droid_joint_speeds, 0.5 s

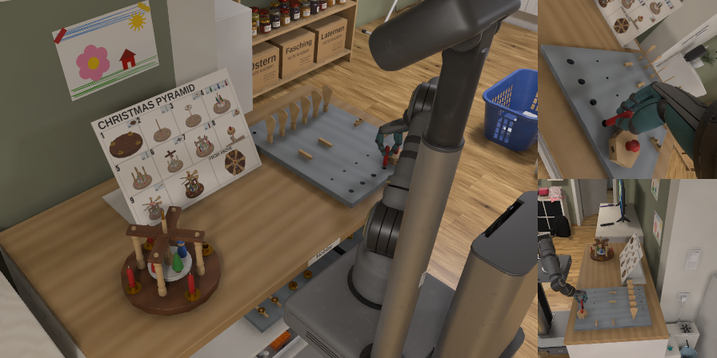R joints 69 43 2 79 41 63 -109, 342 -398 79, 0 0 -100, 94 35 0, 5, tips 13 29 104, 21 45 105, 5 48 105. Torso joints 585. Base. Camera -307 704 971, 56 -54 -63, -69 -72 1

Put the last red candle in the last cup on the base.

[-0.21, -0.26, 0.04, 0.20, -0.20, 0.14, 0.08, 1.00, 0.000, 0.000, 0.000, 0.000, 0.000, 0.000, 0.000, 0.000, 0.000, 0.000, 0.000, 0.000, 0.000]
